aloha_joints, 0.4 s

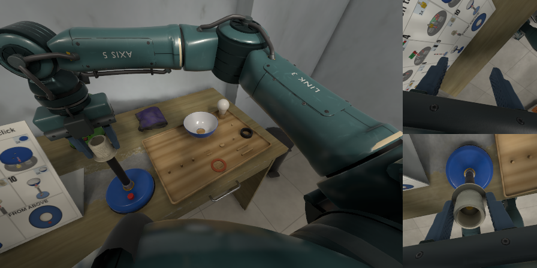R joints 102 -2 -88 81 -79 93 -104, 407 99 224, 1 0 -100, 13 -99 0, 47. L joints 115 73 -88 108 105 -111 -20, 381 360 300, 1 0 -100, -86 -52 -1, 64. Torso joints 321. Base. Head -22 45. Camera 105 -30 501, 66 -26 -71, -37 -93 0
[2.006, 1.270, -1.542, 1.893, 1.839, -1.938, -0.351, 0.58, 1.784, -0.041, -1.542, 1.406, -1.372, 1.625, -1.812, 0.43, 0.321, 0.000, 0.000, 0.000, -0.380, 0.784]

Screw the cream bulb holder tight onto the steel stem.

[2.006, 1.270, -1.542, 1.893, 1.839, -1.938, -0.351, 0.58, 1.742, -0.047, -1.496, 1.402, -1.417, 1.667, -2.709, 0.43, 0.321, 0.000, 0.000, 0.000, -0.379, 0.784]
